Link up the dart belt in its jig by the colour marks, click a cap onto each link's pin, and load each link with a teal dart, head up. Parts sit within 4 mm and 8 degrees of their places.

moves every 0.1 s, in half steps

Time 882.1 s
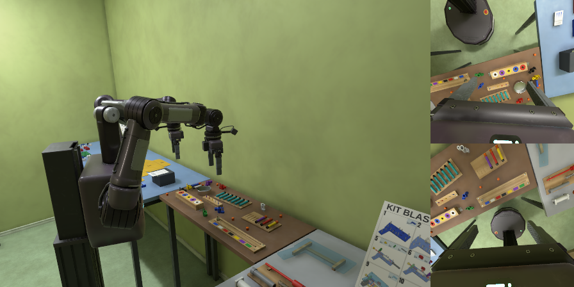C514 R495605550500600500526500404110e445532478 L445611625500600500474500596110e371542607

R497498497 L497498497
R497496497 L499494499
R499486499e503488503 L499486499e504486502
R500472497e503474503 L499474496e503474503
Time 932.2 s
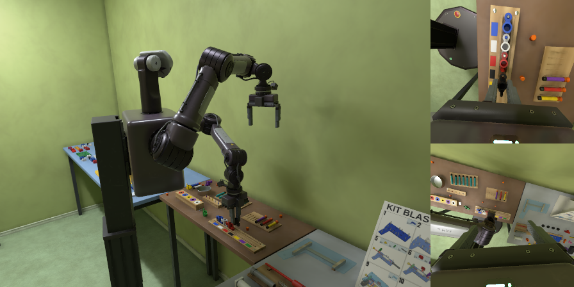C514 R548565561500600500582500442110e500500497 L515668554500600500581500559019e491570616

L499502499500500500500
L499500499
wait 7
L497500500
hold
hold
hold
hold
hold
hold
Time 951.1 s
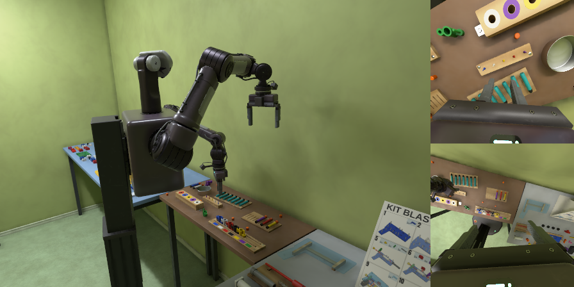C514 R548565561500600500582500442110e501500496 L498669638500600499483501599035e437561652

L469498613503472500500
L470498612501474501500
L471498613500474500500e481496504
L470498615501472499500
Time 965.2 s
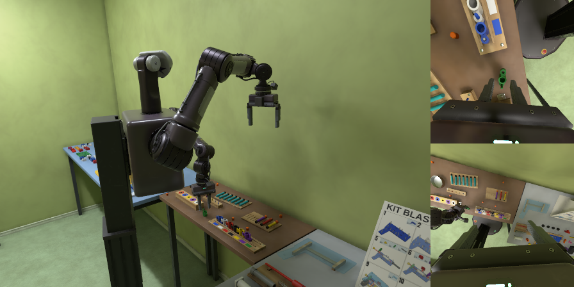C514 R548565561500600500582500442110e500500497 L479673599500600499404500472035e442566651

L500512497
L500528497
L499534499
L497528497501500499478e502526496
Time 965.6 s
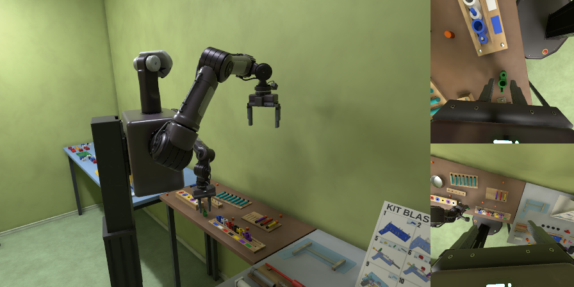C514 R548565561500600500582500442110e500500497 L479678599500600499404500472035e444568650

L497516497e496520498
hold
L499498499500500500500
hold
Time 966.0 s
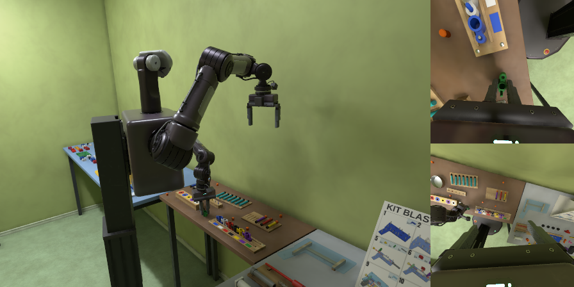C514 R548565561500600500582500442110e501500496 L479680598500600500404500472019e443570650

hold
L500496497500500500492
L500482497
L499464499500496500500
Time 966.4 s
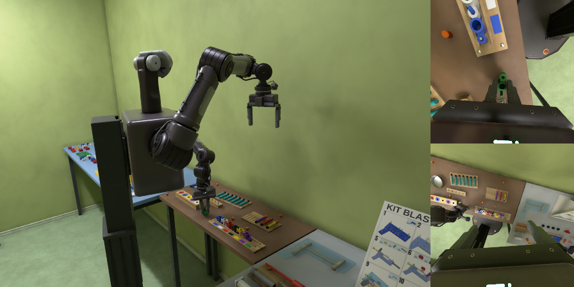C514 R548565561500600500582500442110e501500496 L479678598500600500404500472019e443570650

L502448496500478500500
L505438490501456501500
L515448475501432501500
L529464457500416500500
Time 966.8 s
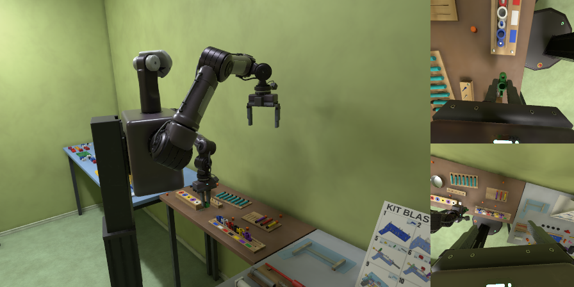C514 R547565561500600500582500442110e501500496 L482667595500600500422500437019e443567651

L539482442500412500500e579504476
L546492435500410500500
L549496433500410500500
L548496431500408500500e585506454
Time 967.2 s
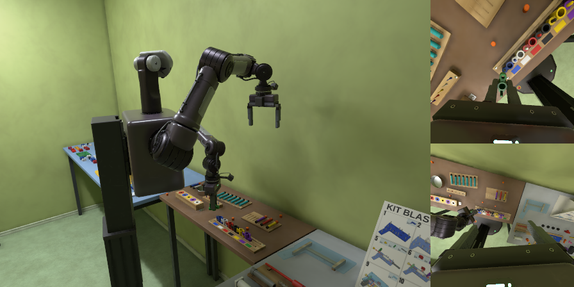C514 R548565561500600500582500442110e500500497 L492665581500600500479500402019e461569644

L548496431500408500500e586494445
L548496431501410499500e582488441
L548494431500410500500e572490439
L549496433500408500500e565490438
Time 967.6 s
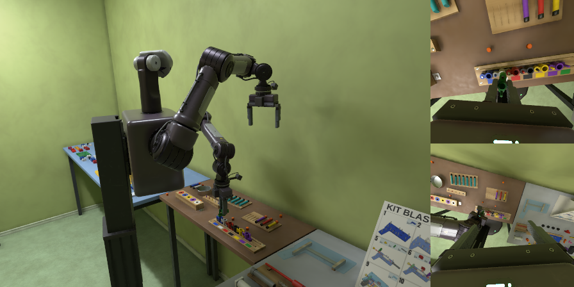C514 R548565561500600500582500442110e501500497 L503664567499600500546500411019e479567631

L549496433500408497500e555502439
L548496431500410497500e551500434
L547496433500410500500e547498433
L549494433500410500500e544492427
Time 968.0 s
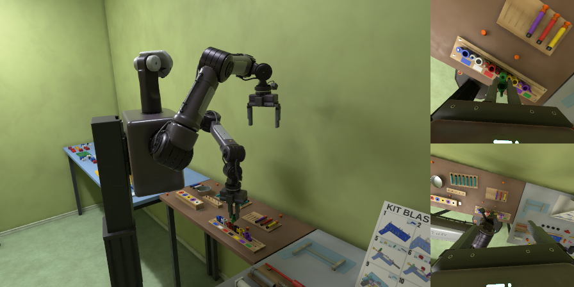C514 R548565561500600500582500442110e500500497 L515664552500600500592500461019e490567617

L548496431500410500500e535502432
L547496433500410500500e530506432
L546496435499410499500e525504433
L545496437499414499500e523500430
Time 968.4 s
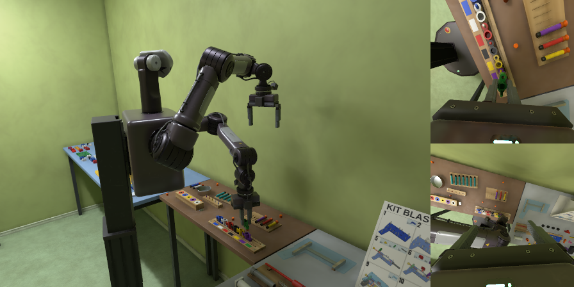C514 R548565561500600500582500442110e501500497 L526663538500600500596500528019e498567601

L538496446500428500500e517498438
L528498460501446499500e512502448
L514512479501470499500e504512472
L502524496499490499500e500516492
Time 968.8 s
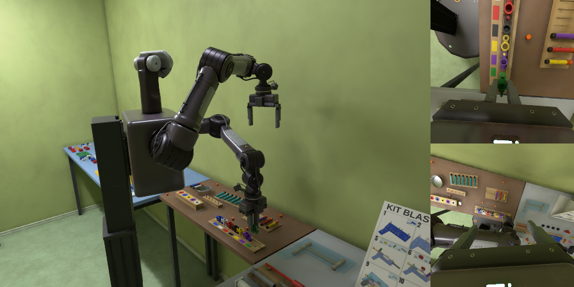C514 R548565561500600500582500442110e500500497 L531665530499600501581500559019e501567590

L497524503
L499516501
L497510500
L497506500
